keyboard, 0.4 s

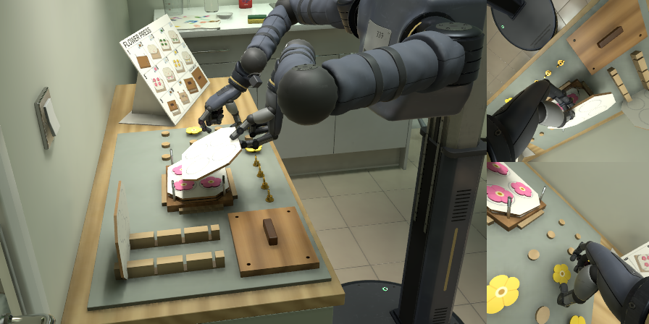R -82 595 1352, 0 100 0, -98 0 -21, 34, tips 15 13 110, 15 81 111, 6 43 74, -10 40 66, -21 39 59. L -27 475 1039, -91 39 -14, -39 -92 -6, 0, tips 15 -39 124, 24 -54 126, 6 -55 125, -10 -42 56, -22 -42 51. Base. Camera 635, -1 46 89, 100 3 0

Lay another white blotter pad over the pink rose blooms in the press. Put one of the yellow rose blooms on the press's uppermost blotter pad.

L> a36 f14 w49 q1 j2 x1 middle 0 -1 1
